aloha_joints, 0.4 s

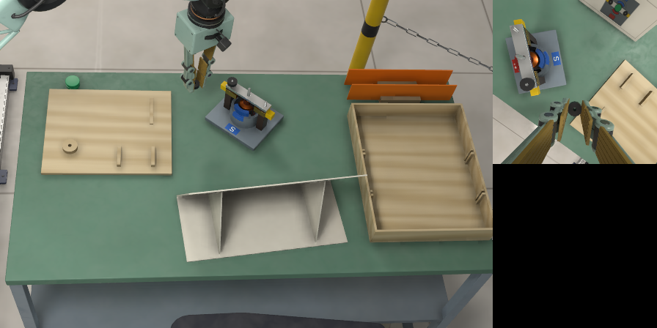R joints -4 53 72 0 58 -89, 964 73 160, -6 0 -100, -100 -6 6, 25. Torso joints 155. Base. Camera 249 -1007 1740, 37 42 -83, 84 -53 10
[-0.076, 0.932, 1.258, 0.007, 1.013, -1.560, 0.14, 0.155, 0.000, 0.000, 0.000]

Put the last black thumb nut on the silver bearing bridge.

[-0.019, 1.013, 1.032, -0.003, 1.150, -2.226, 0.08, 0.155, 0.000, 0.000, 0.000]
